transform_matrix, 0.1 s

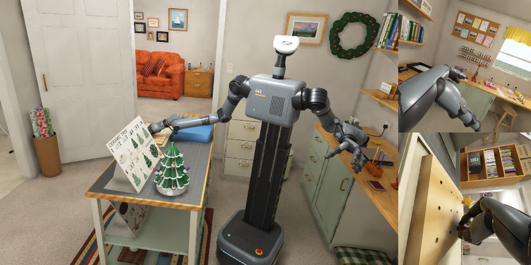R 254 -798 43, -3 -73 -68, 95 -22 20, 1, tips 16 32 124, 24 55 126, 6 44 69, -13 40 61. L 369 420 338, 83 -33 -46, -47 -86 -22, 96, tips 17 13 122, 29 -106 123, 6 -107 125, -18 -107 121. Base. Camera 1453 450 836, -75 -51 -41, -58 81 5
right matrix: 0.301 0.953 -0.025 0.254 0.648 -0.224 -0.728 -0.798 -0.700 0.203 -0.685 0.043; gripper: 0.001; thumb: 0.016 0.032 0.124; index: 0.024 0.055 0.126; middle: 0.006 0.044 0.069; ring: -0.013 0.040 0.061
left matrix: 0.321 -0.465 0.825 0.369 -0.398 -0.857 -0.328 0.420 0.859 -0.223 -0.460 0.338; gripper: 0.096; thumb: 0.017 0.013 0.122; index: 0.029 -0.106 0.123; middle: 0.006 -0.107 0.125; ring: -0.018 -0.107 0.121
base: 0.000 0.000 0.000

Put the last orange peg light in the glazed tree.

right matrix: 0.300 0.953 -0.026 0.254 0.648 -0.224 -0.728 -0.798 -0.700 0.202 -0.685 0.045; gripper: 0.000; thumb: 0.017 0.041 0.122; index: 0.023 0.046 0.122; middle: 0.006 0.044 0.067; ring: -0.013 0.040 0.059
left matrix: 0.321 -0.465 0.825 0.369 -0.399 -0.857 -0.328 0.419 0.859 -0.224 -0.460 0.338
